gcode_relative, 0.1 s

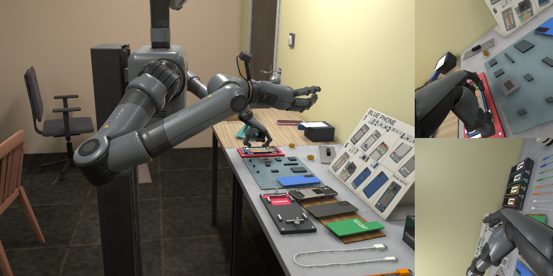R 433 -252 432, 61 77 17, 76 -51 -42, 96, tips 17 -13 122, 29 106 123, 6 107 125, -18 107 121. L 429 310 51, -8 -2 -100, -97 -23 9, 30, tips 17 -14 111, 27 -77 109, 6 -44 75, -13 -40 67. Base. Camera 160 -1278 610, 3 95 -31, 100 -3 1

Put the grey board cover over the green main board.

T2 G91 G1 X6.4 Y-11.0 Z-4.4 A0.2 B-0.8 C1.4 S27.5
T2 M100 (thumb) 0.0 -2.3 0.7
T2 M100 (index) -0.1 3.0 0.0
T2 M100 (ring) 0.0 1.0 -1.1
